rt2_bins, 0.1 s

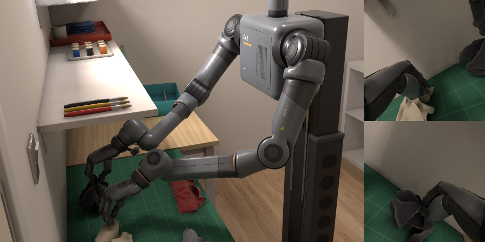R 692 -61 876, 24 -2 -97, 97 -4 24, 0, tips 18 45 121, 25 58 124, 6 54 122, -13 53 121. L 680 141 859, 34 4 -94, -93 -14 -34, 0, tips 15 -39 125, 24 -51 125, 6 -51 126, -13 -47 121. Base. Camera 732 1206 1581, -25 -89 -38, -95 29 -6

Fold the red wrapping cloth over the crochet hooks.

0 126 122 128 128 128 129 255 128 128 128 128 128 128 128 128 128 128 128 128 126 128 128 128 127 125 255 128 128 128 128 128 128 128 128 128 128 128 128 128 128 128
